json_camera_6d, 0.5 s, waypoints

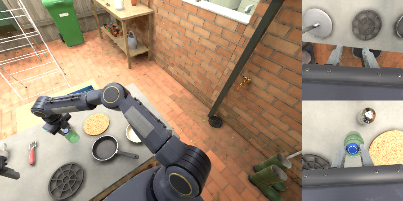R -455 159 741, -10 60 79, 39 -71 59, 31. L -469 260 448, 0 64 77, 81 -46 38, 45. Base. Head -35 50. Camera 784, 0 -64 -77
{"right": {"position": [-0.455, 0.159, 0.741], "rotation": [-0.915, -0.368, 0.164, 0.390, -0.708, 0.588], "gripper": 0.031}, "left": {"position": [-0.469, 0.260, 0.448], "rotation": [-0.593, -0.621, 0.513, 0.805, -0.456, 0.380], "gripper": 0.045}, "base": [0.000, 0.000, 0.000], "head": [-0.612, 0.872]}

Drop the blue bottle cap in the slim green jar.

{"right": {"position": [-0.454, 0.158, 0.741], "rotation": [-0.915, -0.369, 0.164, 0.391, -0.708, 0.589], "gripper": 0.029}, "left": {"position": [-0.468, 0.259, 0.450], "rotation": [-0.593, -0.621, 0.513, 0.805, -0.456, 0.380], "gripper": 0.045}, "base": [0.000, 0.000, 0.000], "head": [-0.609, 0.872]}
